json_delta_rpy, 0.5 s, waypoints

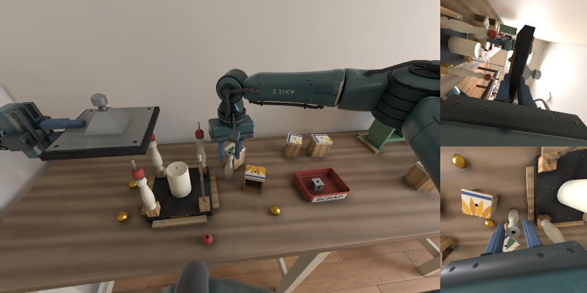R 499 -85 106, 1 0 -100, -11 99 0, 37. L 464 246 249, -1 -100 -1, 0 -1 100, 16. Base. Head -7 39. Camera 115 -10 457, 77 -9 -63, -12 -99 0

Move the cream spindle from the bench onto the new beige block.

{"right": {"position": {"x": -0.8, "y": 0.1, "z": -4.7}, "rotation": {"roll": 0.1, "pitch": 0.0, "yaw": 0.0}, "grip": 0.17}, "left": {"position": {"x": -0.2, "y": -0.1, "z": 1.0}, "rotation": {"roll": -0.4, "pitch": 0.0, "yaw": 0.0}, "grip": 0.11}, "base": {"forward": 0.0, "left": -0.1, "turn_left": 0.0}, "head": {"pan": 0.1, "tilt": 0.0}}
